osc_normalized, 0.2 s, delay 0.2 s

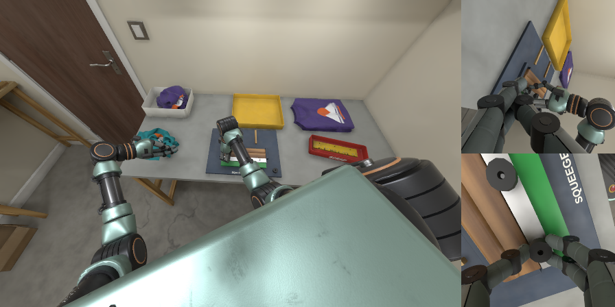R 504 -195 857, 0 0 -100, -64 77 0, 14, tips 0 -16 144, 12 16 145, -12 16 145. L 573 36 1008, 18 -85 -50, 10 -49 87, 0, tips 0 -27 140, 12 -22 156, -12 -19 155. Base. Camera 118 -30 1554, 48 -23 -85, -42 -91 0

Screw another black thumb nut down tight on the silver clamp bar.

[-0.003, 0.002, 0.000, 0.000, 0.000, -0.679, 1.00, 0.000, 0.000, 0.000, 0.000, 0.000, 0.000, 0.000, 0.000, 0.000, 0.000, 0.000, 0.000, 0.000, 0.000, 0.000, 1.00, 0.000, 0.007, -0.001, 0.000, 0.013, -0.006, 0.000, 0.000, 0.000, 0.000, 0.000, 0.000]
